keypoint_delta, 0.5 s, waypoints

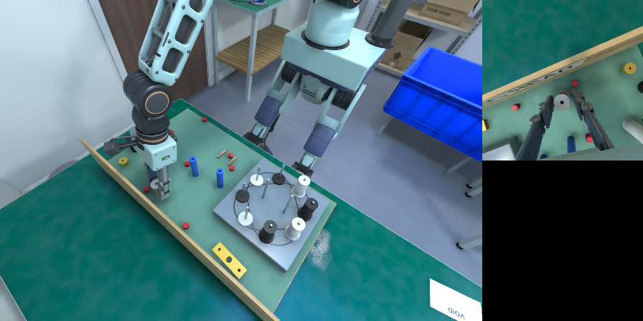R -195 534 299, -14 98 -14, -69 0 72, 42. Base. Camera 589, 5 80 60, 100 -6 0

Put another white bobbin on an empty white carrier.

R500498500471499530529499470 B500500500
